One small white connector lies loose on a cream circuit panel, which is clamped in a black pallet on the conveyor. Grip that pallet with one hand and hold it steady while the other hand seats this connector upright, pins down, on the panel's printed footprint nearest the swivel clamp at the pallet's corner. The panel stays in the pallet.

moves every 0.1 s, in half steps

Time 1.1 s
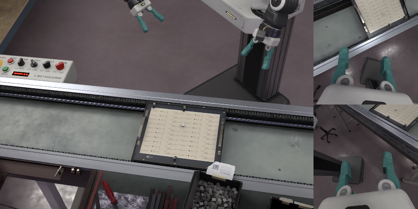C549 R482743563558560444432498427072e496655624 L562728492461587469437499577072e588639573

R502498502500500500460 L502498502500500500460
R499496484500504500460 L489500498498502502460
R494490458502512502460 L472504491497504505460
R488486427505520503500 L450510483498506509460
R485484401507528505500 L432514476496508511467
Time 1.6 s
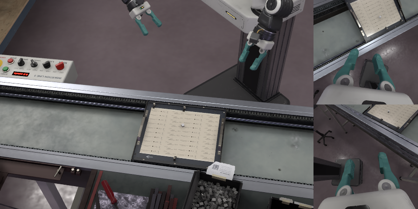C549 R480741553552562441426499433040e497656622 L555730490457585469439498579030e587638569

R483486387509536504461 L422518474494510513500
R482488383507540503500 L420520475492512514500
R483492387505542503500 L420520475491512516500
R482498394505544503500 L420522475489512518500
R482504404505544503500 L420526475489512518500
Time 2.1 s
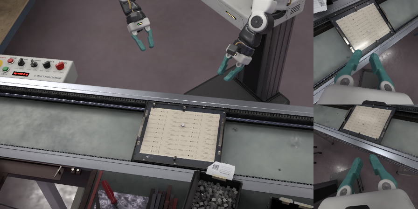C549 R475740525530567432408501460014e499659612 L535736483444577469447496585018e583640554

R484508414503544504500 L422528474489514518500
R485514423500544502500 L424532476488514521500
R487518433498542502500 L426536477486514521500
R487524443496542503500 L433542480486514523500
R487530452496544501500 L439546481486516523500
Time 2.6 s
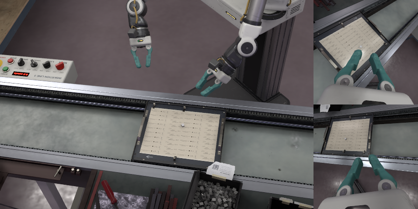C549 R471745508504567426400500494014e501664603 L517746477429564470459496591018e577647535

R489534461496540501500 L452544485486514521500
R491532473494534501500 L466538490485512519500
R500536488498526500500e442544517 L477530496489508516500
R499530496500520500500e422556537 L485524499492506512500
R493508497496514501500e435548535 L492514500493504507500
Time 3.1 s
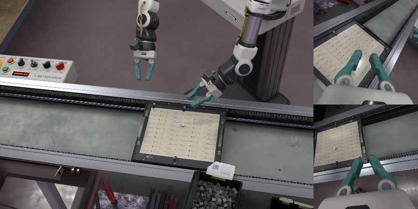C549 R471753502488566426401500516014e492673603 L510754475419552472466499594018e573658522

Re465528521
hold
hold
hold
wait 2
R501496504 L499496504
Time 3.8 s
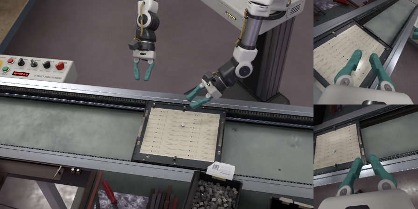C549 R469753502485564425402500520014e487677606 L510755475418550471467500594018e573659521

R501496506
hold
hold
hold
R505518493 L496506499
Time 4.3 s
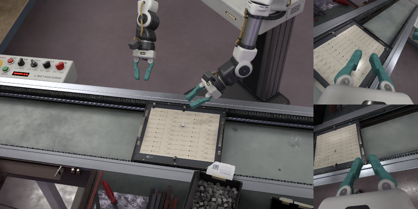C549 R469752502485564425402500520014e487676606 L510755475418550471467500594018e573659521

R507538482 L491514494
R509560472 L486526488
R508570468 L483532485
R509570470 L485536487500502500500
R508562476 L486536488
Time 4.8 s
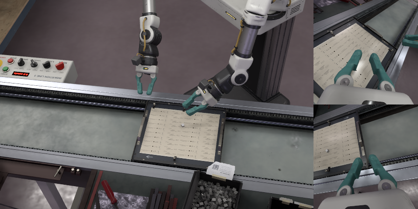C549 R471767495485565425402500520014e486690600 L506761472418550472468500595018e570665516

R506550487 L488536490
R505540493 L488538492
R502526500 L493536495
R500516502 L496532499500500500500
R500510502 L500524500
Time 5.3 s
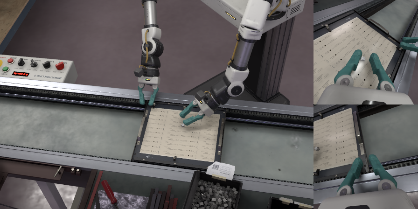C549 R472776493485564425402500520014e485700598 L504771469418550473468500595018e567674511

R500506502498500500486 L500518500
L500512500
L498508500
hold
R503504504502498500500
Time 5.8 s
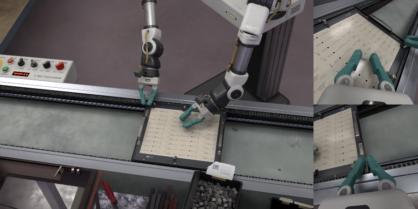C549 R472776493485564424402500520002e485701598 L504774469418550473468500595018e567677510

hold
hold
hold
L502502502
L502508502
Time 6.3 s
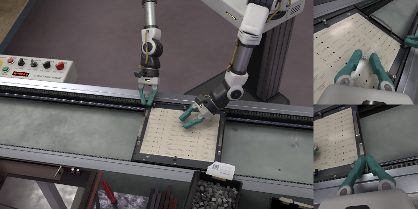C549 R472776493485564425402500519002e485700598 L504774469418550473468500595018e567677510

L502508502
L500504502
L500500502
L500500502
L500500502500498500491
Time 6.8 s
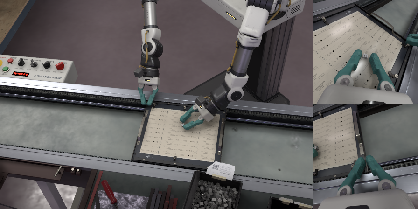C549 R472776493485564425402500519002e485700598 L504776469418550472468500595018e566678509

hold
L500498502500500500500
hold
hold
L500498502500500500497
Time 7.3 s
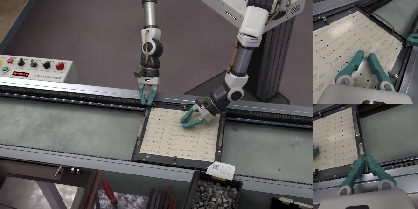C549 R472776493485564425402500519002e485700598 L504776469418550472468500595008e566678509

hold
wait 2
L500494502
L500492502
L498488502
L498488502
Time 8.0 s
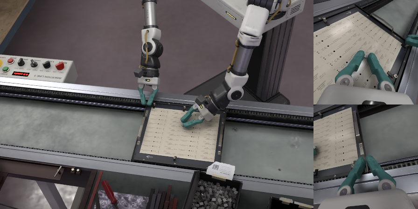C549 R472776493485564425402500519002e485700598 L504775469418550472468500595007e567677510

L500490502
hold
hold
hold
L497494505488510492500
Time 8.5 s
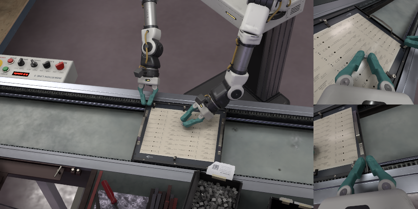C549 R472776493485564425402500519002e485700598 L504774469418550472468500595007e567676510

L496492509474520482500
L492492512458534473500
L492494512449544467500
L490492514446550463500
L490492514446552463500
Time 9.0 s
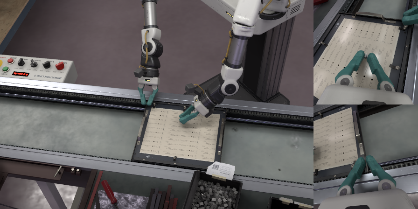C549 R472776493485564425402500519002e485700598 L502772472423560478505540591007e562672515

L488494514446554463500
L488496514449554465500
L487494517451558467500
L489494518453560468500
L489496516453562468500
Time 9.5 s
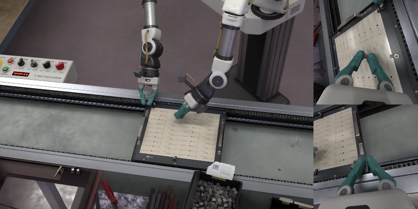C549 R472776493485564425402500519002e485700598 L499772475433573484557564552007e555668521

L487498517456562470500
L487498517458564471500
L487498519458566473500
L487498519460568473500
L487500519463570475500
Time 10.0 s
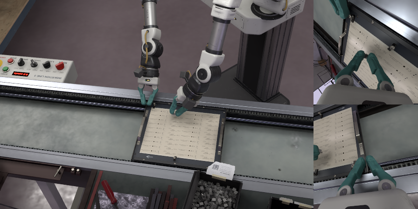C549 R472776493485564425402500519002e485700598 L496772479444583491583555488007e550667526

L489500516465572476500
L489502516467572476500
L489502516469572477500
L489502516472574479500
L491502516472576481500
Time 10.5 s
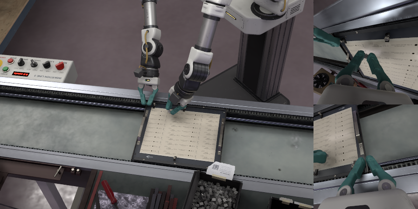C549 R472776493485564425402500519002e485700598 L494772482456590498568531433007e545669530

L493502516474576482500e476514513
L494502513476578482500
L494502511481578483500
L496504509483572487500
L497504507488562488500
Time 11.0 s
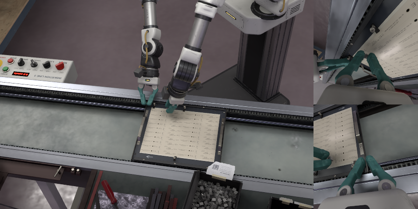C549 R472776493485564425402500519002e485700598 L492774485471595505509508401007e541672532

L499502506490552492500
L499502506493540493500
L501504504495526497500
L499504504498516498500
hold
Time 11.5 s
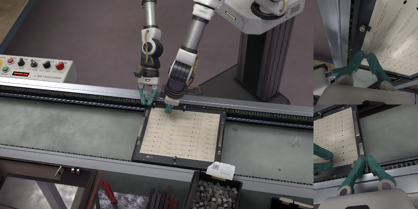C549 R472776493485564425402500519002e485700598 L492775486476597508482504402007e540674531

hold
L500500502500500500500
hold
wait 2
L500500502498500500500
L500502502496500501500
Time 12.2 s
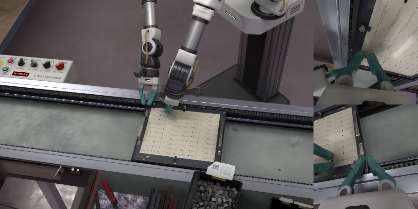C549 R472776493485564425402500519002e485700598 L492775486477597508482504402007e540674531

L500502502
L502502502
L500502500
L500500500
L500500498
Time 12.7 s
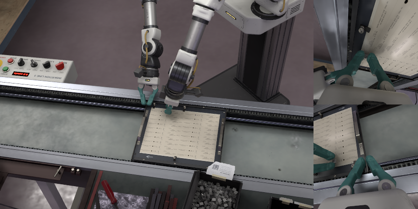C549 R472776493485564425402500519002e485700598 L492776486476597507482502402007e540675531

hold
hold
L500500502
L499500504
hold
hold
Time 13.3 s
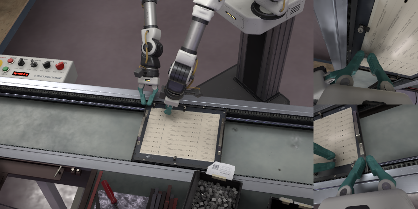C549 R472776493485564425402500519002e485700598 L491776485476597506482502402007e540675531

hold
L500500502501500508500
L500500502503500514500
L502500502501500518500
L502500502501500516500
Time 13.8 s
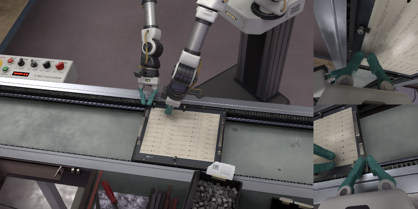C549 R472776493485564425402500519002e485700598 L491776485471595508482502402007e542674528

L502500502503500516500
L502500502503500514500
L502500502503500514500
L502500502503500516500
L502500502503500516500
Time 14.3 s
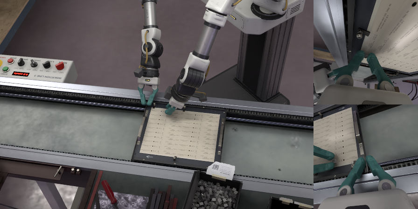C549 R472776493485564425402500519002e485700598 L492776485457590510482502402007e548673523

L502500502503500514500
L502500502502500512500
L502500500502500510500e510506488
L502500500501500506500
hold
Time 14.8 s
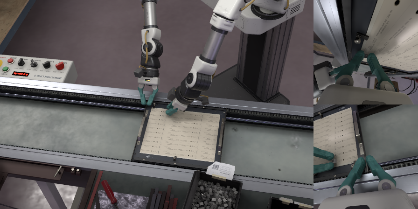C549 R472776493485564425402500519002e485700598 L492777485449585511482502402007e552673519

L500498502
hold
hold
L500498502500500500511
hold
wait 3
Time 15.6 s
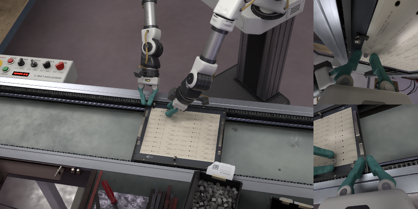C549 R472776493485564425402500519002e485700598 L492777485449585512482502402018e552673519

hold
L500498502
hold
L500492502
L502484502
L502478502
L502476502
L502480502
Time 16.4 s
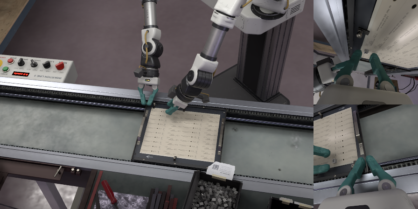C549 R472776493485564425402500519002e485700598 L492774485449585511482502402018e553671520

L502488502
hold
hold
R503504504500500500510 L500486502
R503504504500500500508 L501474504
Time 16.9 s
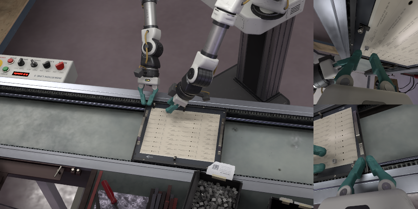C549 R472776493485564424402500519002e485701598 L493771485449585511482502402018e553670521

L503462506
R503502504 L504456509
R503486504 L507452513
R507468505 L509452517
R510442510 L514456522
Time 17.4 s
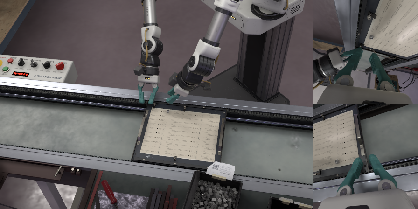C549 R472773493485564425402500519014e485698598 L494760488449585511482502402018e556662526

R516430521 L517458527
R526430532 L518464531
R532438539 L520468533
R534452538 L519476533
R529468535e488476533 L515482528
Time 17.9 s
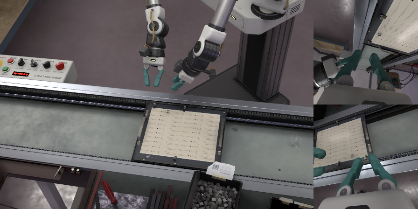C549 R478758501485564425402500519014e483685606 L499753495449585511482502402018e561654532

R519484523e490494520 L509490517
R508494511e496498509 L503496507
hold
hold
hold
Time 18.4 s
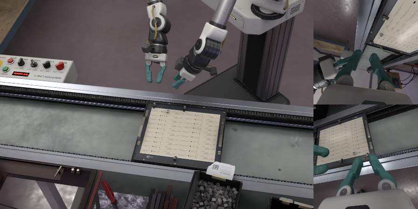C549 R480757502485564425402500519014e482683609 L499752496449585512482502402018e562653534

hold
hold
hold
hold
hold
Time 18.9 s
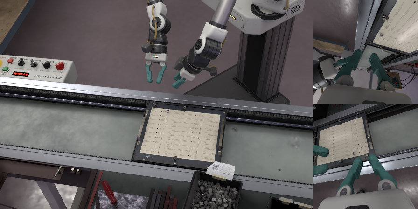C549 R480757502485564425402500519014e482683609 L499752496449585512482502402018e562653534

hold
hold
hold
hold
hold
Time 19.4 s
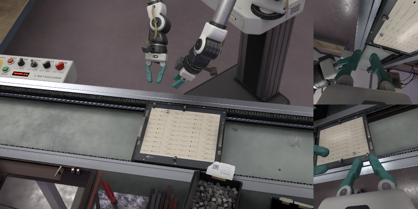C549 R480757502485564425402500519014e482683609 L499752496449585512482502402018e562653534

done
